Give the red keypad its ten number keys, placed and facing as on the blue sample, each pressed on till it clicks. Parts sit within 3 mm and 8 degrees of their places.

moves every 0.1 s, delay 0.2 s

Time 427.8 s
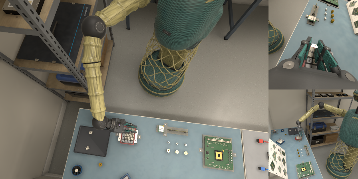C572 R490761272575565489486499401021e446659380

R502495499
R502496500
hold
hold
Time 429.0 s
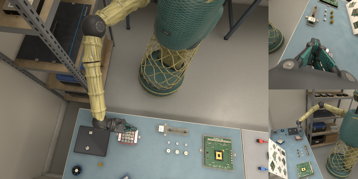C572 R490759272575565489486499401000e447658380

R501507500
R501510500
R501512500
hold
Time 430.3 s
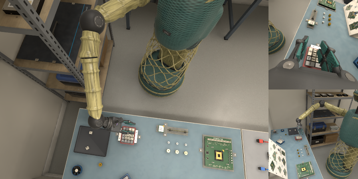C572 R486749273575565489486500401041e446651383

R485471503500500500532e495488510
R489481502e497493506
R495490500
hold
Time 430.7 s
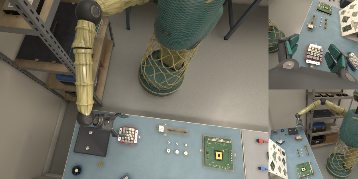C572 R477733274575565489486500401102e443644388

hold
hold
hold
hold
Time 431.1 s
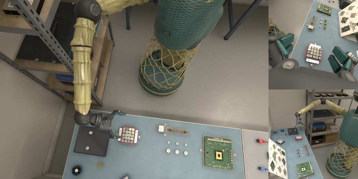C572 R476730274575565490487500401112e443643388

hold
hold
hold
hold
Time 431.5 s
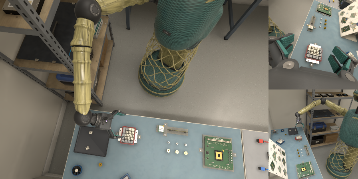C572 R476730274576565490487500401112e443643388

hold
hold
hold
hold
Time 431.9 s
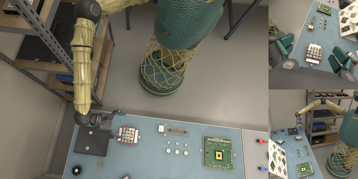C572 R476730274576565490487500401112e443643388

done
